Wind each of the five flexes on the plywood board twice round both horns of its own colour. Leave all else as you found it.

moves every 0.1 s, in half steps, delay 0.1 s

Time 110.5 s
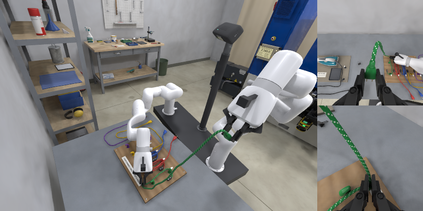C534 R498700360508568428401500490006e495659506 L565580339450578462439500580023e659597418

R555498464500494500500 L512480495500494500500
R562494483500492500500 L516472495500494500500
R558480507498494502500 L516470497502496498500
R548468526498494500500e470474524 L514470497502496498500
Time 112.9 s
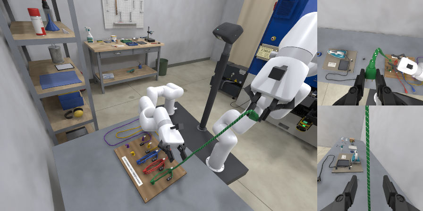C534 R535627351529510405409474469056e504650500 L576558338457581460432500573023e643590415

R532438456
R523454462
R514480477
hold
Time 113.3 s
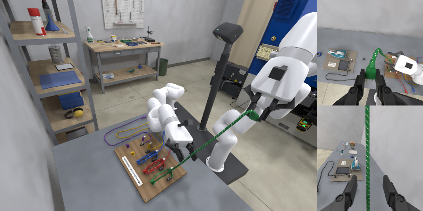C534 R541617344530509405409474469056e519647493 L576558338457581460432500573023e643590415

hold
hold
hold
hold
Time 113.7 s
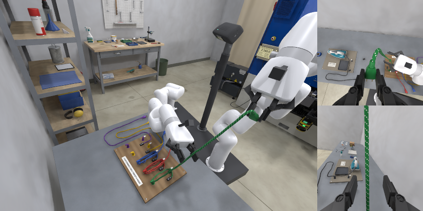C534 R540617343529509405408474469056e519647493 L576558338457581460432500573023e643590415

R501498508
R503500516500500500460
R499500514500500500460
R500502504500500500460
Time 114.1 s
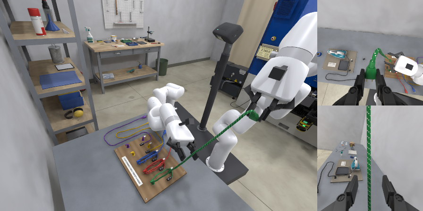C534 R540617346529509405408474470038e515646495 L576558338457581460432500573023e643590415

R504502500500498500462
hold
hold
R502500502504502500500 L500500500
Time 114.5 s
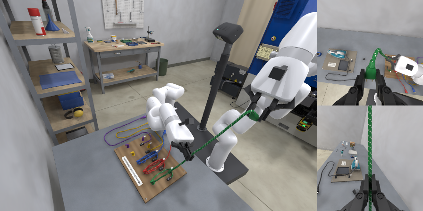C534 R541617346529509405409474469006e515647495 L576558338457581460432500573023e643590415

R515506509522504506500 L496506498498500502500
R526510522543508512500 L490512495498502504500
R537516535555510514500 L485524493498504506500
R544526546559510515500e515434517 L477538488496504506500
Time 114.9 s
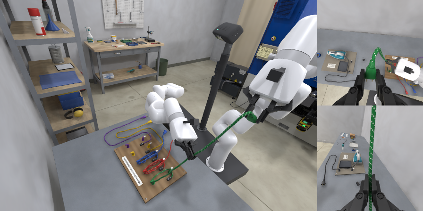C534 R545619349524532408408476468006e514637498 L574561337455580459433500574023e646591416

R558538557561506515500e527446512 L469560489496506506500
R569542570557502513500 L462580493496508506500
R576550578544498506500 L462604501496510506500
R580564583530494498500 L463624513498512502500e567542515
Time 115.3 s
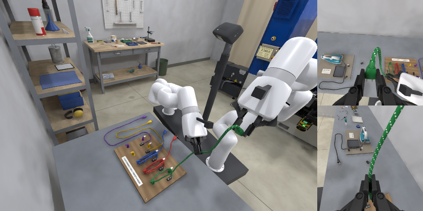C534 R559627363518565426410482462006e517627501 L567576336451577460436500577023e656596419

R570578580519492493500 L472634530500512500500e567546515
R570584580511488489500 L487636541502512496500
R567594584507488489500e433520531 L500636552505510492500
R556596579505488486500 L506630555507510491500
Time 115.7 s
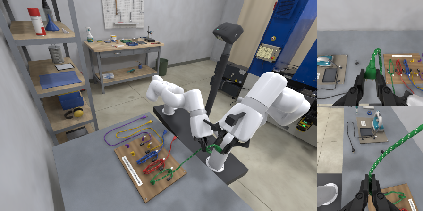C534 R573644379526570433411490455006e505627508 L563604343450579465443501582023e669605423

R548604576505490486500 L509632557509510491500
R545608568505490488500 L512630555507508491500
R543620560505490492500e467536509 L518632554509508487500e536548521
R538628547504492494500e476544498 L520630552509506485500e529544516
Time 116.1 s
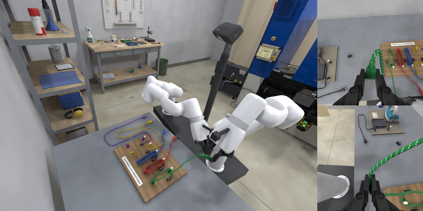C534 R582667394535570438414498449006e496632512 L566631355454584472448500585023e677616428

R535632533502494496500e489546489 L523616544511504483500
R532632529500494498500e495546484 L523602544512504481500
R507620543500496500500e484534501 L516586547512510481500
R479594565502500500500e466518527 L505572559510516481500
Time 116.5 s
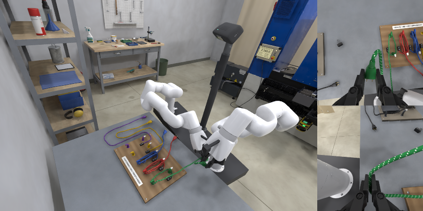C534 R587693401538570440416500446006e494641511 L570653364464591481452500588023e680621431

R445550586502506500500e447492562 L483546565505524486500
R420522598502510500500e438474591 L465524561502530494500
R396498592502514502500e441462610 L449510554500532504500
R387498585504518502500 L438510547499530512500
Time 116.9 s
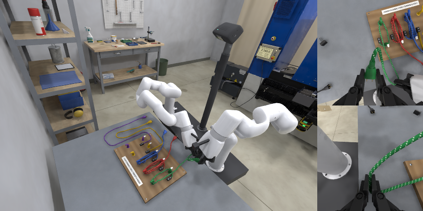C534 R572700419534570438412500452006e482637527 L564660376466594489470500595023e681621424

R375492562504524502500 L425508534496526522500
R362490543504528500500 L416506519494522528500
R356484520502530500500 L413500503493516532500
R355478504502530500500 L415488489496510530500
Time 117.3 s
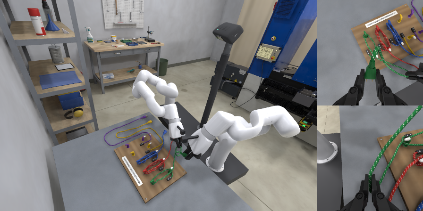C534 R545698429522571434405500469006e476631550 L547661381451587492485500599023e679617416

R379452478500524500500e502480550 L426466470498502526500
R397422456498520502500e508478525 L440442451496496524500
R429402438498514500500e510478499 L463416437497488518500
R448390426498510500500e512480477 L486402427497482514500
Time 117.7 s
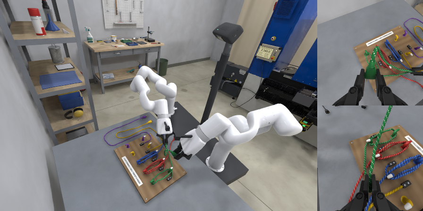C534 R524684422512571430401500483006e477627556 L535651373438578490484500599023e672609412

R465396413e512488453 L508394422497478510500
R470404401498502502500e513496435 L520398421500478506500
R469418389498502500500e517506417 L525406420500476504500
R466434379496504500500e522516405 L522422422498478502500
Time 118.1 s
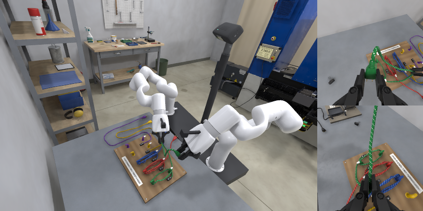C534 R518664402511571430401500485006e480626544 L538630357437575479469499595023e670606414

R452478380496506500500e524530404 L516454429498482502500
R437520385496508502500e524544408 L505486440500486502500
R424560398496510500500 L496526455500490502500
R427580410496510500500 L489550467
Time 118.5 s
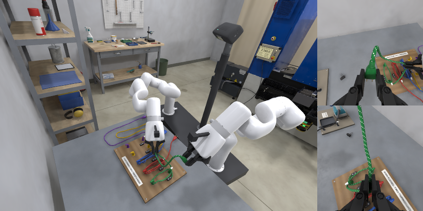C534 R506665379509570429401501489006e485634524 L540625344438574473459499591023e666603415

R436600425496508502500 L490576479
R447610436498506502500 L491590483500498500500
R459608457498506502500e517570457 L497592492
R468598471 L500586496
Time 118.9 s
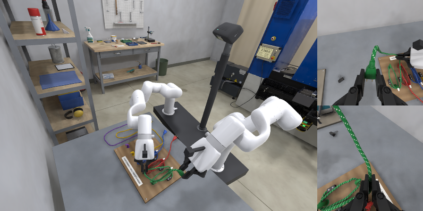C534 R496686366506569428400501492006e490648512 L538642341439574472458500591023e663600414

R479590482 L508570495498498502500
R492578479 L513560491498496502500
R507550466498500502500 L526544482500492500500
R520522453498496502500 L538532473500488500500
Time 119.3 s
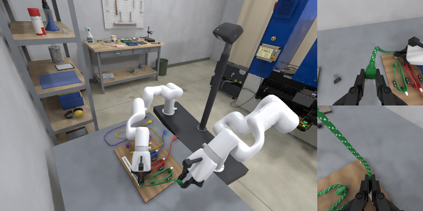C534 R494701360506568427400501493006e494657507 L541655339440574470455500589023e661599415

R536506449500494502500 L548518472500484500500
R544502451500494502500 L554510478500484500500e518514532
R557500464498492502500 L561498487500484500500
R562498481498492502500 L567494495502486498500
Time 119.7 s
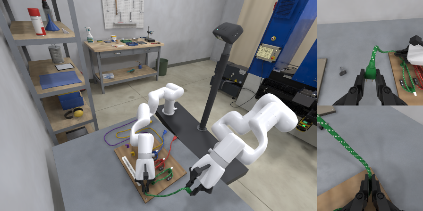C534 R504702352510569428401500487006e506661498 L552658334443573463445500584023e664602422

R558480503498494500500 L565486515502488494500
R557468521500494500500e464472521 L564480527507490491500
R543464542500496500500 L559476543509494487500
R528478548 L551478544511496487500
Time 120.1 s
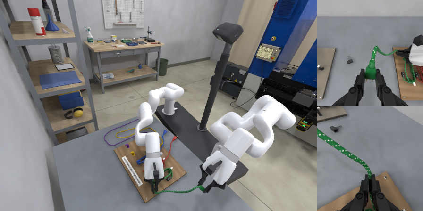C534 R514697355511568427401499484006e501656501 L565654339450577462440500580023e672611434

R515490537502496498500 L531484535507498491500
hold
L500500502
hold
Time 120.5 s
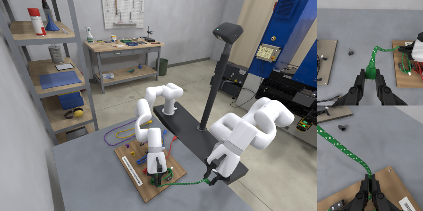C534 R516695359513568428402500482006e497654505 L569652343453581464439500579023e674615437

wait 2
R502500500
L498500498
hold
L498500500
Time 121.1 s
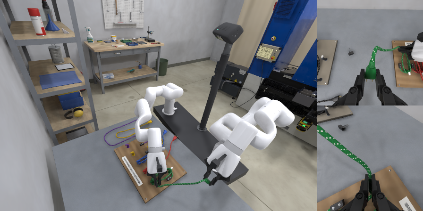C534 R516696359513568428402500482006e497654505 L568652343453581464439500579023e674615437

R500498502
hold
hold
hold
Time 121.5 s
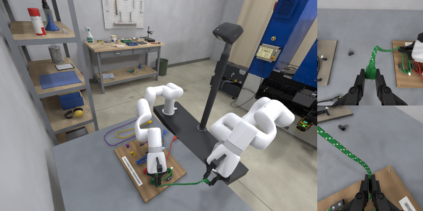C534 R516695360513568428402500482006e497653505 L568652343453581464439500579023e674615437

R502500500500500500520
hold
hold
hold
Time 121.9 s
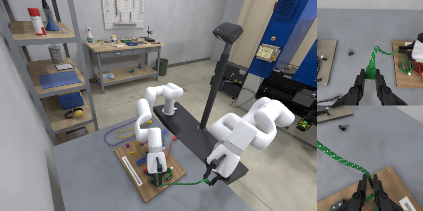C534 R516695360513568428402500482026e497653505 L568652343453581464439500579023e674615437

hold
hold
R497498508
R494492524
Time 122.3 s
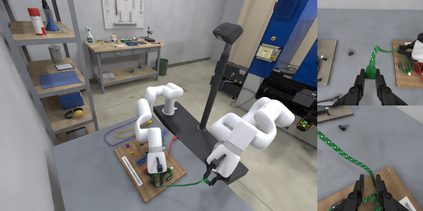C534 R516695360513568428402500482026e496653505 L568652343453581464439500579023e674615437

R491484541
R490480551
R489478557500500500500e458470551 L511494509504498496500
R481474559e460472553 L530486526511494491500
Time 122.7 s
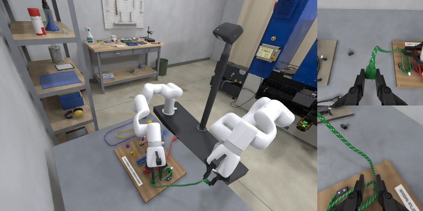C534 R514692370513568428402500483026e489647514 L569652344454581465439500579023e674615437

R464464551502504500500e468470552 L547478544519490484500
R445450534502510500500e479468540 L554478556532490475500
R436446521502514500500e487472531 L555480569543488467500
R435450513502514500500 L554484581545488464500
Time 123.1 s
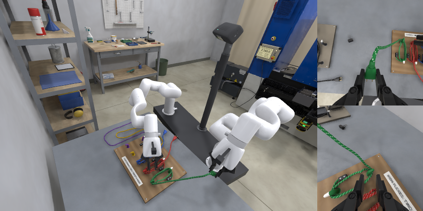C534 R504683377508568428401500489026e484641523 L579648355469593479433495574023e673616440

R453464508 L551498594541486461500
R476482502500504500500 L544508604535484461500
R494496502 L531518611525486460500e483486507
L519526614515488461500e491496507
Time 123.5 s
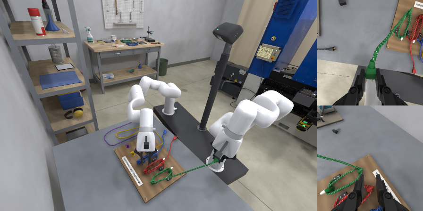C534 R498678378505569428400500493026e483639525 L587650375496600500425497566023e669612441

L509532615503490464500
L503538613493490467500
L499546608484492471500
L498554604480492476500
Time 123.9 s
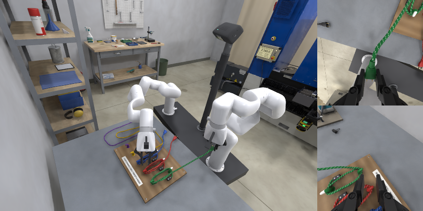C534 R498678378505569428400500493026e483639525 L588657397518598496422517560023e669614444

L500566598475492484500
L503576589472490494500
L508590571476488502500
L510602549481484509500
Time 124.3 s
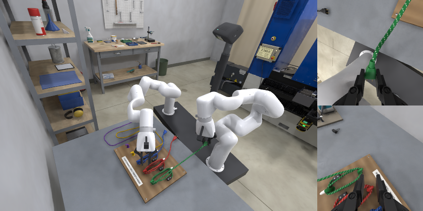C534 R498678379505569428400500493026e483639525 L588672415526594479420533550023e675622446

L511614535489482513500
L503616532493482513500
L489606539493484515500
L467590556491484517500
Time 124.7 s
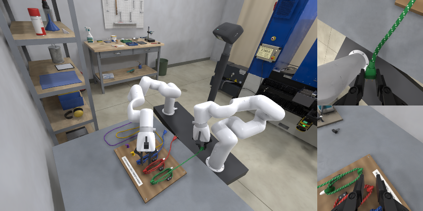C534 R498678379505569428400500493026e483639525 L588694423521594473412530537023e680629443

L448564570492484521500
L431538581498482526500e467472533
L417516582506482531500e464482543
L408504577512482529500e460484547
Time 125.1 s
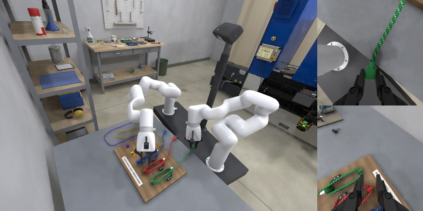C534 R498678378505569428400500493026e483639525 L575703438509595471405517525023e674623449

L403502564514486525500e448478550
L404506548512492521500e438472551
L417512531509496515500e436474543
L438518519505498508500
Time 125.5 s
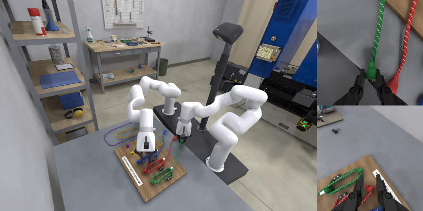C534 R498678379505569428400500493026e483639525 L556705447498598478402502519023e661618460

L463518511
hold
L496502504502502502519
hold
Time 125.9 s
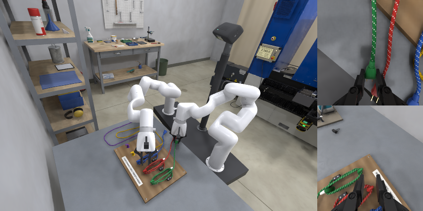C534 R498678379505569428400500493026e483639525 L551707448496598479402500518026e656616463

hold
hold
hold
hold
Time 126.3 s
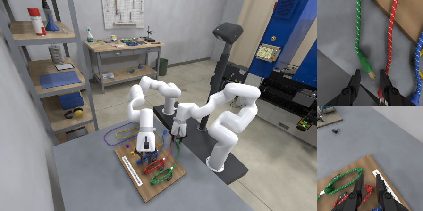C534 R498678379505569428400500493026e483639525 L551707448496598480402500519042e656616462

R500502528504506500520
R501504560508512499500
R501504592510518499500
R501512608512522499500e493438582 L500496500
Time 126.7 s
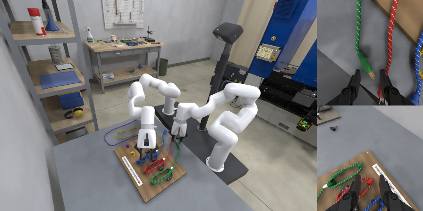C534 R498679389500572430400500501046e481632533 L551707448496598480402500519042e656616462

R504512623514526499500e501434588 L500472500
R502514627516526499500e509434591 L498446500500502500500
R504512629516526497500e519436592 L498436502496518502500
R502514629516526497500e525444590 L496444502492536501500
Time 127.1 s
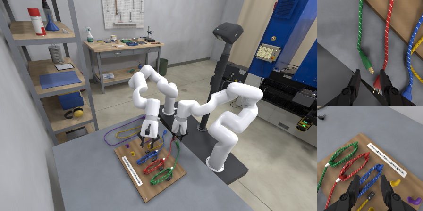C534 R498681415488578438402500519046e483618552 L551698448494598479403499523042e659617460

R504512629516526495500e529450591 L494454504490550503500
R506512629516526495500e533458593 L488460505490554503486
R504512629516526495500e534470595 L483466507490558505500
R504512629516526495500e534482597 L475470508489558507500
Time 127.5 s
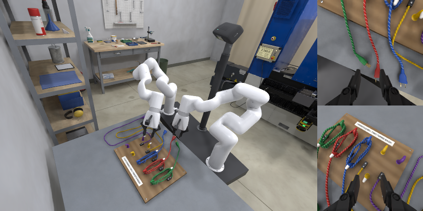C534 R499684441480584449407500537046e489610571 L549690449483596477418500557030e664617455

R504512629515526493500 L471478512489556509500
R504512631515526493500 L467484515491556509500
R502512631515526491500 L465490515493558509500
R504510627515526491500 L465496515495558512500
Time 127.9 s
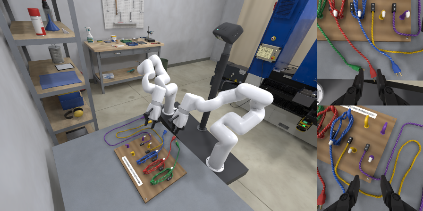C534 R499686467476589461415501553046e496611593 L542686452469593481448500585028e665613449

R504510625515526491500 L463500517495556512500
R504510619513526491500 L462502519497556512500
R504508603511522493500 L463504517499558514500
R503506583508518495500 L465504517499558514500
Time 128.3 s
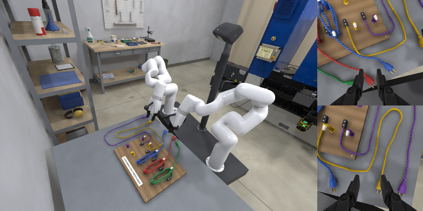C534 R500688491476593472426501567046e506621614 L534686455456590494486500599028e660604442

R502502546506510496500 L465504517501558514500
R499500518 L462504521503558512500
L465506515503556512500
L464504521505558512500
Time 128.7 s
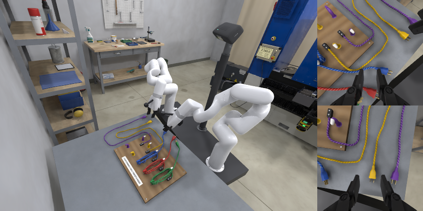C534 R500689497476594475429500571046e510624618 L527687459450586514527500596028e646592429

L465504517505558512500e400460426
L465508515505556510500e401474436
L466508519507556511500e414484451
R500500500 L467506515507554509500e434492475
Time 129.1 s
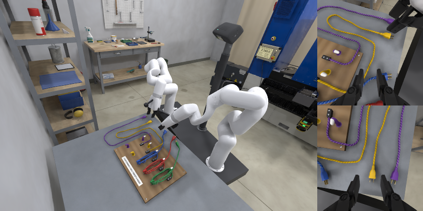C534 R500688497476594475429500570046e510624618 L520688463454581537562500578028e626586416

L479502510505536506500
hold
L502500502
hold
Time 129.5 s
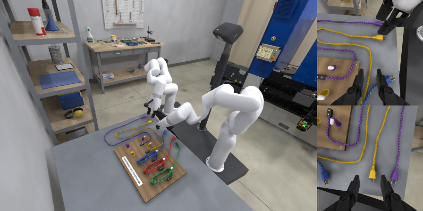C534 R500688497476594476429500571046e510624618 L517688464458579545574500568028e622586415

hold
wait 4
Re514486499
Re546456496
Re573436490
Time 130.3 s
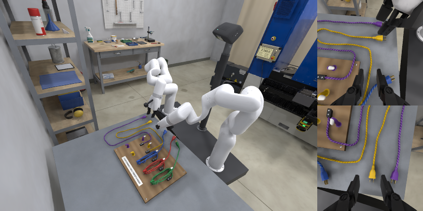C534 R500688497476594476429500571046e514620618 L517688464458579545574500568028e622586415

Re582436485
R500508502e576444480 L498506506500502500496
R501540510502500496500e550456476 L482530525
R499570518504502494500e523462468 L467558541500504500500
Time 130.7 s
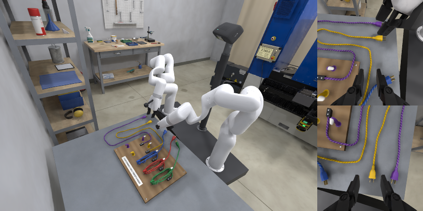C534 R500691497476594477429500571046e528608614 L516690466458579546574500567024e618586417

R499578518e507464462 L468570544
R501568512500502498500e504462456 L477564530
R502552506e504466456 L489552517
R500534502e507468458 L494538505
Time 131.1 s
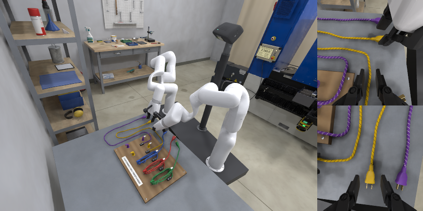C534 R500705500478595479430500572046e529600605 L511703473459579546575500566024e602588425

R500516500e508480473 L500524502
R500506500 L500512500
L500506500
hold
